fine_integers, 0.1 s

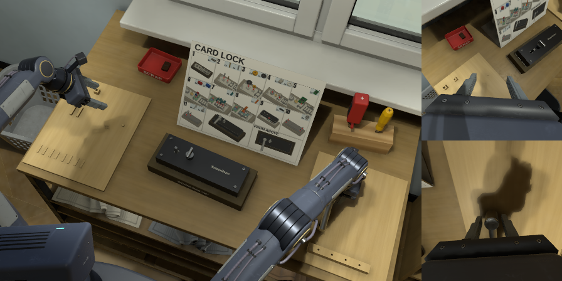R 596 -440 40, 0 0 -100, -1 -100 0, 44. L 567 292 229, 40 -40 -82, -71 -71 0, 68. Base. Camera -81 -298 1413, 46 17 -87, 36 -93 1
59614,-44005,4026,-31411,101,-32,4388,56716,29177,22884,25887,-10776,8039,6846,0,0,0

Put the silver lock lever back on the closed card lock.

59684,-44032,3985,-31409,103,-21,388,56726,29172,22879,25883,-10774,8042,6846,0,-2,0
